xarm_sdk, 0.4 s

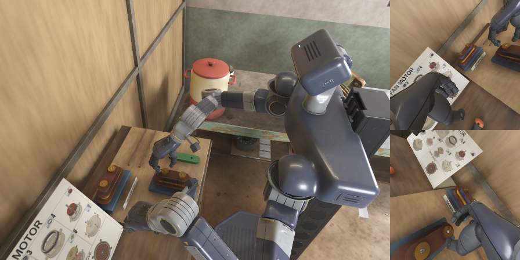R 475 62 138, 0 -1 -100, 85 53 0, 34, tips 15 22 124, 24 72 125, 6 71 125, -10 40 66, -21 40 59. L 438 333 215, -1 -1 -100, -94 33 0, 40, tips 15 -19 124, 21 -74 126, 4 -74 126, -12 -75 122, -27 -76 110. Base. Camera 269 640 912, 12 -72 -69, -98 -20 4
right.set_servo_cartesian([475.0, 61.8, 138.4, -179.9, 0.3, 121.8])
right.set_gripper_position(305)
right.move_thumb(15.3, 22.0, 124.2)
right.move_index(23.5, 71.6, 125.2)
right.move_middle(6.3, 71.4, 125.2)
right.move_ring(-9.8, 40.2, 66.0)
right.move_little(-21.1, 39.5, 59.0)
left.set_servo_cartesian([438.4, 333.1, 214.8, 179.8, -0.4, -109.5])
left.set_gripper_position(350)
left.move_thumb(15.4, -19.1, 124.4)
left.move_index(20.6, -73.5, 125.7)
left.move_middle(3.8, -73.9, 125.6)
left.move_ring(-12.3, -74.5, 122.1)
left.move_little(-27.3, -76.3, 109.6)
base.move(0.0, 0.0, 0.0)

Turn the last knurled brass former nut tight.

right.set_servo_cartesian([475.3, 62.0, 137.3, -179.8, -0.1, 137.4])
right.set_gripper_position(276)
right.move_thumb(15.3, 23.2, 123.8)
right.move_index(23.5, 70.5, 125.2)
right.move_middle(6.3, 70.5, 124.8)
right.move_ring(-10.0, 40.2, 66.1)
right.move_little(-20.8, 39.5, 59.1)
left.set_gripper_position(354)
left.move_thumb(15.5, -18.6, 124.4)
left.move_index(20.5, -74.3, 125.7)
left.move_middle(3.7, -73.6, 125.6)
left.move_ring(-12.3, -74.6, 122.1)
left.move_little(-27.2, -76.3, 109.6)
base.move(-0.2, 0.0, 0.0)
